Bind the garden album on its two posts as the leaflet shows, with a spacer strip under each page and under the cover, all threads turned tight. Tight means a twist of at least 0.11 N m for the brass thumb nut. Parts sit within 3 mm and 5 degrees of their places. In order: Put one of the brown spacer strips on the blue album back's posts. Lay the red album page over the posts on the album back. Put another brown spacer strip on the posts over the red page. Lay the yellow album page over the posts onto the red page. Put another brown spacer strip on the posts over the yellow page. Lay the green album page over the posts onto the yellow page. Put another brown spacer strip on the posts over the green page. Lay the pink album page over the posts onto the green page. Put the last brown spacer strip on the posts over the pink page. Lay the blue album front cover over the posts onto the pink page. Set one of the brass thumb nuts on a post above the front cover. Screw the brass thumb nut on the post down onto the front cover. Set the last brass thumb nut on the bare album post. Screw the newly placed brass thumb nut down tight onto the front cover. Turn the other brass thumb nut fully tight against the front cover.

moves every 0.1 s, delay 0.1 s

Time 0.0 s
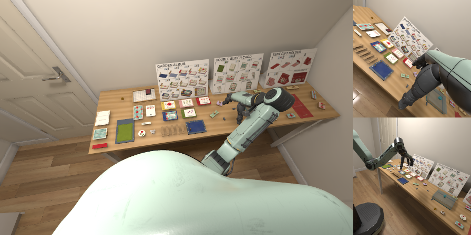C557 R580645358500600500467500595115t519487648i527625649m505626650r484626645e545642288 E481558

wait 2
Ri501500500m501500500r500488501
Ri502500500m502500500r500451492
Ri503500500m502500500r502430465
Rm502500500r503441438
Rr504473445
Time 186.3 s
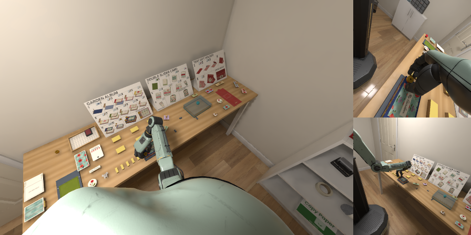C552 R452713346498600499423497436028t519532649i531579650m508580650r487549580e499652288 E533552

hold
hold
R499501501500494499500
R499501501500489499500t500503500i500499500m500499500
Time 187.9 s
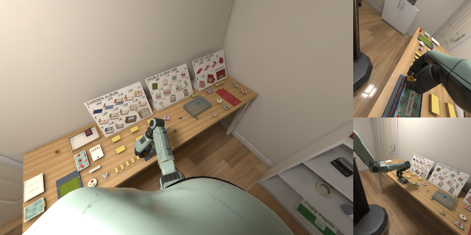C552 R452713346499600499410498456017t518539648i531573650m508575650r487549573e500654284 E533552

R500500499501541500500
R499500499500541501500r500501497
R500499500501539501500
R500499500501537500500
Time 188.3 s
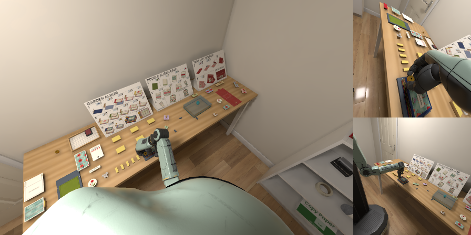C552 R452713346498600499401499516016t518539648i531573650m508575649r487550569e506660266 E533552

R500499499501535500500t503510498r500501498
R499500500501532500500
R500500500501530500500
R500499500501528500500
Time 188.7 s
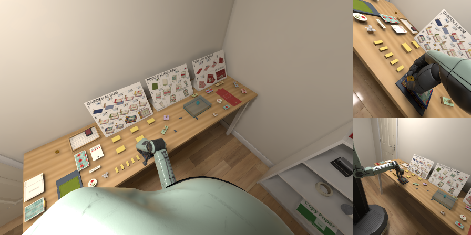C552 R452713346499600500422499563016t519539649i531574650m508575649r487552567e509662252 E533552

R500499500501526500500
R500500500501525500500
R499500501501525500500
R499500501500525500500
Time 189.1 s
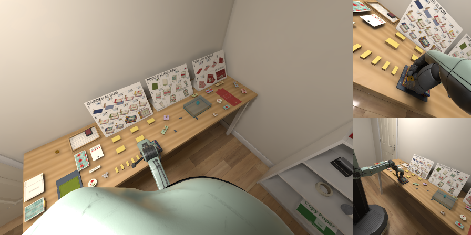C552 R452712346499600501454498589016t519539649i531574650m508574649r487552567e511662246 E533552

R500500500500525500500t501509497i499495499
R500500500500526500500
R500500501500528500500
R500500501500529500500
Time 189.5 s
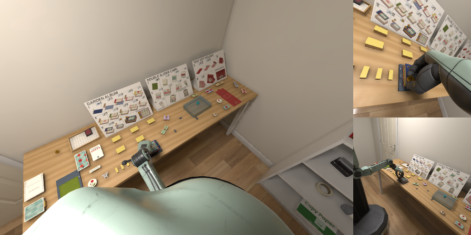C552 R452712346499600502492498600016t519539649i531573650m508574649r487552567e511662246 E533552

R500500500500531499500
R500500500500534499500
R500500501499537500500
R500500501499539500500
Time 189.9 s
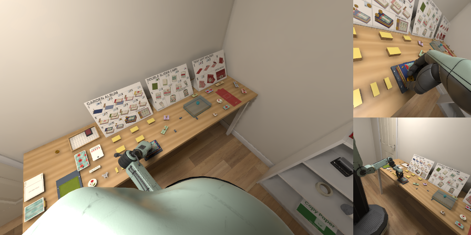C552 R452712346500600502541498591016t519539648i531573650m508574649r487552567e504662253 E533552

R500501500499540499500
R500501500499537499500t501508498i500498499m500498499
R501501501499523499500t500503500i500499500m500499500
Rt500499500i500501500m500501500
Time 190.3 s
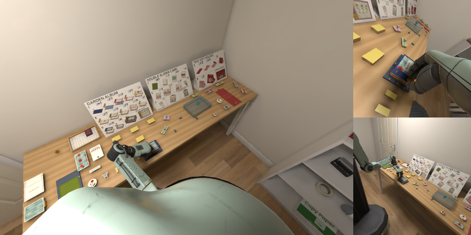C552 R451713346501600502583498555016t518538648i531573650m508574649r487552567e491658264 E533552

R502500500499501500500
Rt501500500i500502500m500501500
Rt501500499m500502500
R500500500t500498499i500503500m500504500
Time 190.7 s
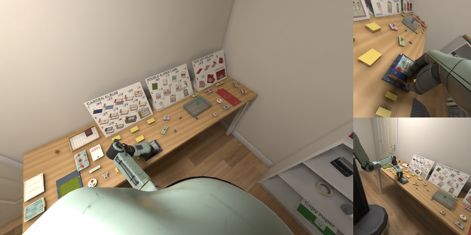C552 R452713346502600501585498553020t518535649i531574650m508575649r487552567e489658266 E533552

Rt500497499i500504500
Rm500501500
Rt501499500i500503500m500501500r500499504
R500500500500497500500r500499506
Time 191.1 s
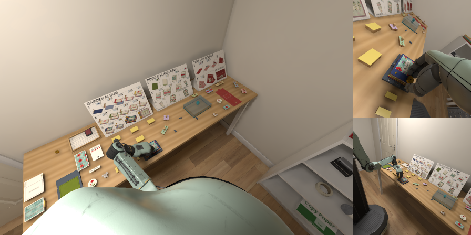C552 R452713346502600501585498553027t518532648i531578650m508578649r487552567e489658266 E533552

R500501500500482500500m500501501r500499506
R500501500500465500500r500499507
R501500499500459500500r500499506
R501499498500459501500m501500500r500498505
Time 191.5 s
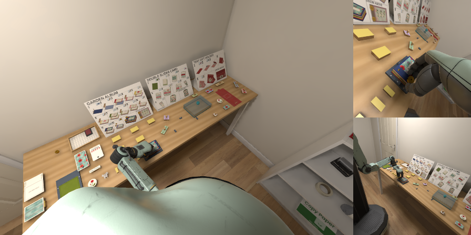C552 R452713346502600501561498580028t519533648i531580650m508579650r487550576e496660261 E533552

R501499499500462501500
R500500500501466501500
R500500500501468501500
R501500500501470500500
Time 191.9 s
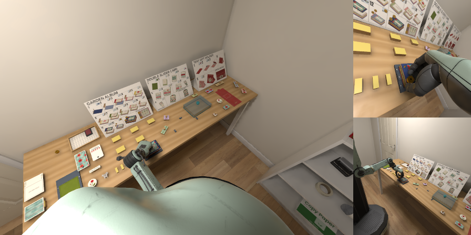C552 R452713346500600501509499600028t519533648i531580650m509579650r487548579e507662250 E533552

R501500500501472501500
R500500500500474501500
R500500500500474500500
R500500500500474500500
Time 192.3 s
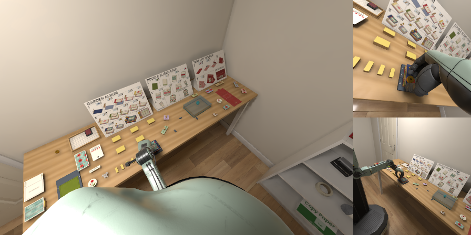C552 R451713346500600502467498594028t519533648i531580650m509579650r487548579e511662246 E533552

R500500500500475501500
R501499500500475501500
R501500500500473500500
R500500500500473500500
